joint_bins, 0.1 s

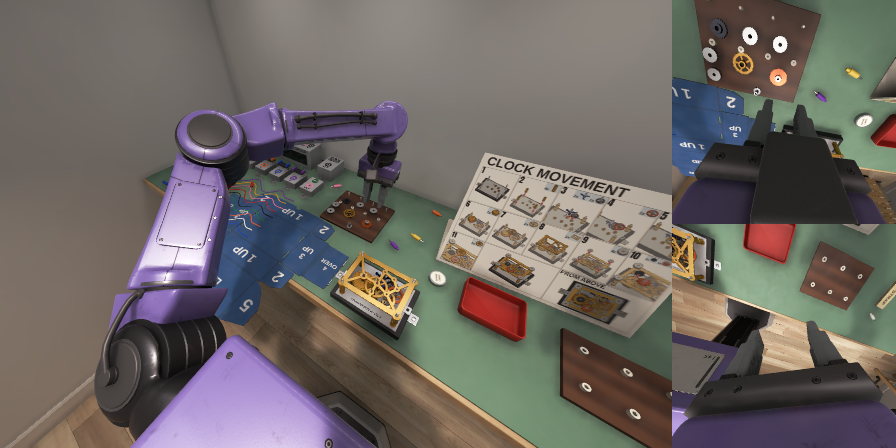R joints 150 57 71 109 75 142 -31, 369 -241 315, 0 1 -100, 48 -88 0, 62. L joints 122 32 57 77 -29 -101 66, 584 209 130, -1 0 -100, 0 -100 0, 32. Torso joints 672. Base. Head 32 46. Camera 118 42 538, 58 37 -72, 53 -85 0

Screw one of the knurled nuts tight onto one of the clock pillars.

128 128 128 128 128 128 128 168 118 122 128 112 126 131 119 87 128 128 128 128 128 128
